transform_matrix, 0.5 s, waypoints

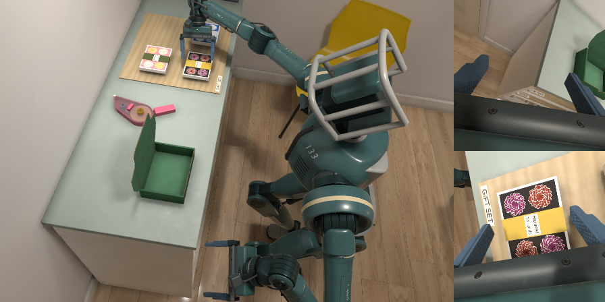R 504 -503 81, -8 52 -85, 99 -5 -12, 110. L 364 370 171, 78 -11 -62, 9 -95 29, 110. Camera 382 624 1103, -3 -55 -83, -99 -8 9
right matrix: 0.101 0.992 -0.077 0.504 0.856 -0.047 0.515 -0.503 0.507 -0.118 -0.854 0.081; gripper: 0.110
left matrix: 0.620 0.091 0.779 0.364 0.283 -0.952 -0.115 0.370 0.732 0.292 -0.616 0.171; gripper: 0.110

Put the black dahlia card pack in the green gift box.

right matrix: 0.112 0.990 -0.080 0.502 0.859 -0.056 0.508 -0.507 0.499 -0.126 -0.857 0.050
